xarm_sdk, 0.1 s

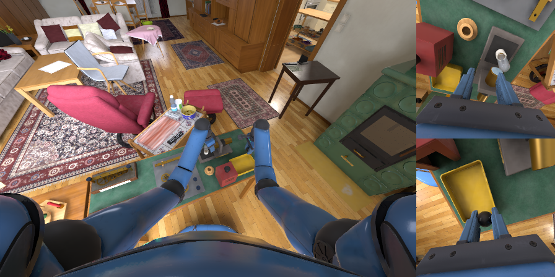R 583 -258 122, -2 7 -100, 97 23 0, 26. L 581 -12 163, 12 -17 -98, 85 52 1, 46. Base. Camera 105 0 868, 61 0 -79, 0 -100 0
right.set_servo_cartesian([583.0, -257.5, 121.7, -179.9, -3.9, 103.1])
right.set_gripper_position(240)
left.set_servo_cartesian([581.5, -12.1, 163.2, 179.3, 11.9, 121.3])
left.set_gripper_position(415)
base.move(0.0, 0.0, 0.0)

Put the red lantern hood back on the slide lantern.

right.set_servo_cartesian([583.1, -257.9, 122.1, -179.9, -3.9, 103.1])
right.set_gripper_position(1)
left.set_servo_cartesian([549.3, -34.4, 170.7, 179.2, 13.8, 129.8])
left.set_gripper_position(541)
